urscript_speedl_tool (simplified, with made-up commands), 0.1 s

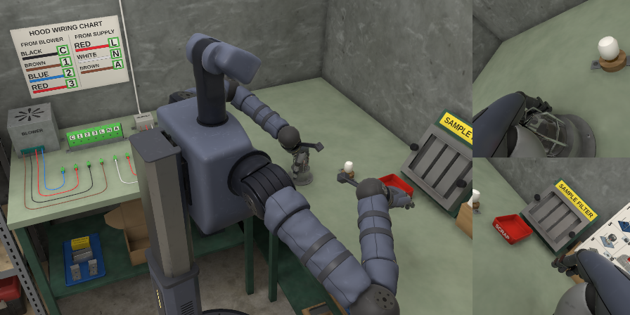R 405 889 965, 14 98 13, 73 -19 66, 96, tips 15 -12 123, 21 106 124, 4 106 125, -13 107 122, -28 104 102. L 209 1005 1356, 0 100 0, -44 0 -90, 91, tips 15 6 124, 21 -101 126, 4 -98 126, -12 -95 122, -28 -97 106. Base. Camera 1911, -2 57 82, 100 3 0

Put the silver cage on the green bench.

right: speedl(in_tool([0.000, 0.000, 0.000, 0.00, 0.00, 0.00]), a=5)
right: rq_move(0)
right: set_thumb([0.000, 0.000, 0.000])
right: set_index([0.000, 0.000, 0.000])
right: set_middle([0.000, 0.000, 0.000])
right: set_ring([0.000, 0.000, 0.000])
right: set_little([0.000, 0.000, 0.000])
left: speedl(in_tool([-0.005, 0.001, -0.007, 0.00, -0.01, 1.91]), a=5)
left: rq_move(31)
left: set_thumb([0.002, -0.011, -0.002])
left: set_index([0.000, 0.000, 0.000])
left: set_middle([0.000, 0.000, 0.000])
left: set_ring([0.000, 0.000, 0.000])
left: set_little([0.000, 0.000, 0.000])
set_base([0.000, 0.000, 0.00])
